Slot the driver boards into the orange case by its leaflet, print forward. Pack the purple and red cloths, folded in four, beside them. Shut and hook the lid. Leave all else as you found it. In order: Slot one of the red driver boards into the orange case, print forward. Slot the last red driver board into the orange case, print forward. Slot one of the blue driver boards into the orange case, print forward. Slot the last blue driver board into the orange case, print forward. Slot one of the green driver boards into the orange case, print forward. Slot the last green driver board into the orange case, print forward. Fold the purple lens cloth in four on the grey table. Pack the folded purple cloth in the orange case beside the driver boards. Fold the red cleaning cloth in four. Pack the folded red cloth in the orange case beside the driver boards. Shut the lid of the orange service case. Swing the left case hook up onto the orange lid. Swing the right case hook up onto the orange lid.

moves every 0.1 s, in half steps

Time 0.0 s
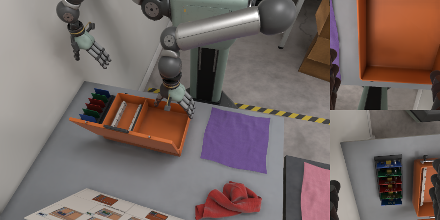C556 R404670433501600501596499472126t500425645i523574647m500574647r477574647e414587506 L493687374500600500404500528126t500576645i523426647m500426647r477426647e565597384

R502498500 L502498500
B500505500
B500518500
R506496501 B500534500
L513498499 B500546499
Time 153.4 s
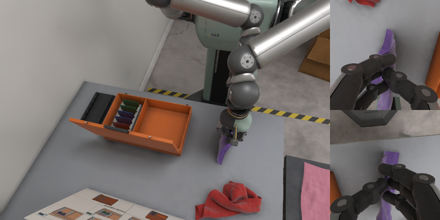C556 R555682388500600500596500471000t500495643i523500644m500511648r477502644e488589414 L540677337501600500404501529000t500506645i523505644m500490649r477501646e602588380

R470528514 L469526509
R470530514 L469526509
R472528514 L471528510
R472528514 L471528510
R470530514e473512500 L471528510
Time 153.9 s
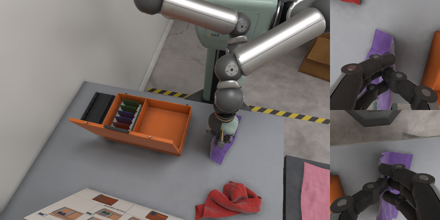C556 R547690390500600500596500471000t500495643i523500644m500511648r477502644e481593413 L532685339501600500404501529000t500506645i523505644m500490649r477501646e596593378

R470532514 L469526509
R472530514 L469528509
R472530514 L471528510
R472530514 L473526510
R472530514 L473528510
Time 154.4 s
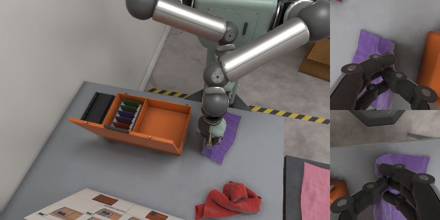C556 R539698393500600500596500471000t500495643i523500644m500511648r477502644e474596412 L524693341501600500404501529000t500506645i523505644m500490649r477501646e589598377

R473530512 L471526510
R474528513 L473524508
R479522512500500500500 L478520507
R483518510 L484516507
R490512508 L489510504
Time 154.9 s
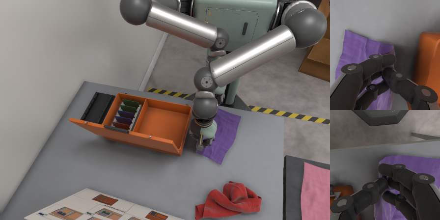C556 R533705395500600500596500471000t500495643i523500644m500511648r477502644e469600412 L518699343501600500404501529000t500506645i523505644m500490649r477501646e583602376

R495508505 L494504501
hold
L502498500
L502498500
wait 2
R503500503 L504498499
R510500500 L509500496500500502500
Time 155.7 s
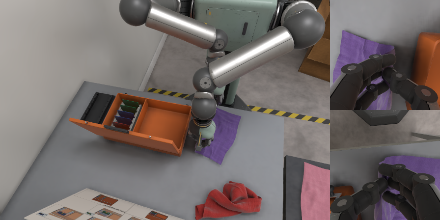C556 R533705394500600500596500471000t500495643i523500644m500511648r477502644e468601412 L518700343501600500404500529000t500506645i523505644m500490649r477501646e583603376

R517502498500500500500e516498493 L516502493
R524504493500502500500 L521504490500502500500
R527504490 L523508489
R529506488500502500500 L525510489500502500500
R529508488500504500500 L525512489
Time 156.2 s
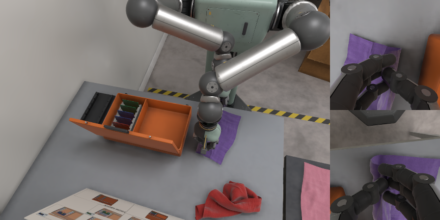C556 R539706392500600500595500469000t500495643i523500644m500511648r477502644e474601409 L523702341500600500405500531000t500506645i523505644m500490649r477501646e587603374

R529510490 L523512489500502500500
R527512488500502498500 L523514489
R524512487500502498500 L521516490500502500500
R524514487500502500500 L521520490500504500500
R523516489500502500500 L519522490
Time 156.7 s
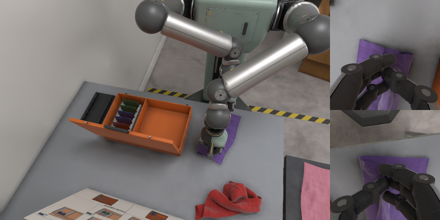C556 R546710388500600500594500467000t500495643i523500644m500511648r477502644e481605405 L528707338500600501406500534000t500506645i523505644m500490649r477502645e590605372

R523516489500504500500 L518524492498502501500
R519516490 L516524493
R516520491e521510490 L514524493500502500500e508530483
R514520493 L512526494
R512518493498502500500 L511526496
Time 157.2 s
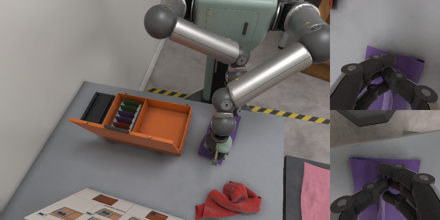C556 R551715385500600500594500465000t500495643i523500644m500511648r477502644e487608402 L532714336500600500407500536000t500506645i523505644m500490649r477502645e593610368

R509518496 L509524498
R506514499 L504518499
R504508501 L502510500
L502504500
R500500502
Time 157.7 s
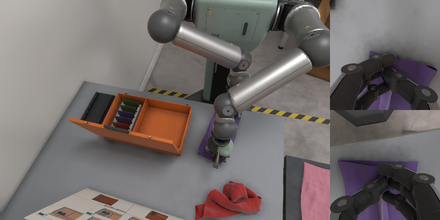C556 R552718384500600500593500464000t500495643i523500644m500511648r477502644e489610400 L534719335500600500407500536000t500506645i523505644m500490649r477503645e594613367

L500498502
hold
hold
hold
R501498502
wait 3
R500504502499500498500 L500506502499502498500
R500508502499500496500 L500512502497502495500
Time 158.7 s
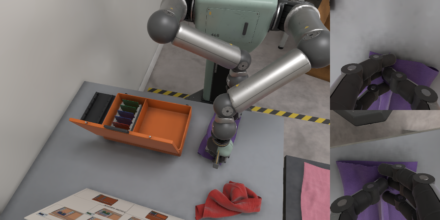C556 R552719384501600499593499464000t500495643i523500644m500511648r477502644e489611400 L534720335501600500407501536000t500506645i523505644m500490649r477503645e593613367

R499508504
L500502502
R501500502
hold
hold
hold
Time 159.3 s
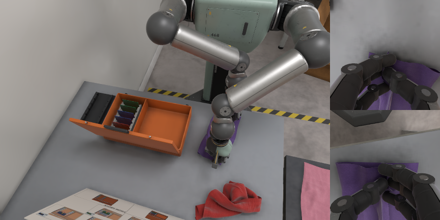C556 R552720384502600499593498464000t500495643i523500644m500511648r477502644e488612400 L534720335502600499407502536000t500506645i523505644m500490649r477503645e592614368

R504498501t500506497i500501500m500490496r500499500 L504502501t500489494i500499500m500513495r500501499
R511498498t500502499i500504501m500493497r500503501 L506502499t500493496i500495501m500510496r500498500e501512494
R513498497t500493501i500510502m500500498r500509502 L509502498t500502500i500488503m500504498r500491502e504514493
R513500497t500494502i500508502m500499499r500507502 L509502498t500501500i500491503m500505498r500492502
R511500498t500490502i500509501m500502499r500509501 L508500500t500504500i500490502m500502498r500490502
